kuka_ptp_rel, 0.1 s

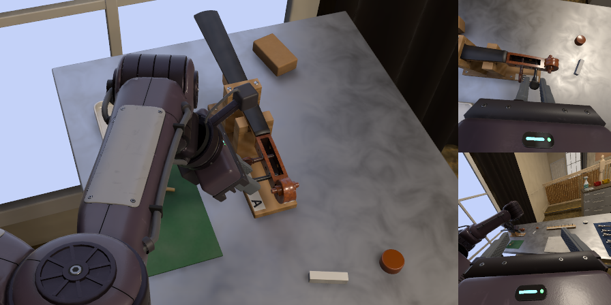R joints 34 40 0 132 -64 16 -84, 412 -38 390, 22 97 -9, 95 -23 -23, 110. L joints 98 9 99 116 63 -30 26, 286 648 88, 32 47 -82, 83 -55 0, 21. Torso joints 708. Camera 537 186 832, -32 52 -80, 81 58 6

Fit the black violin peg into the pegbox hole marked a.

L: PTP_REL {A1 -0.01, A2 0.14, A3 -0.03, A4 -0.31, A5 -0.05, A6 0.10, A7 0.16}
L: GRIP(0.0)
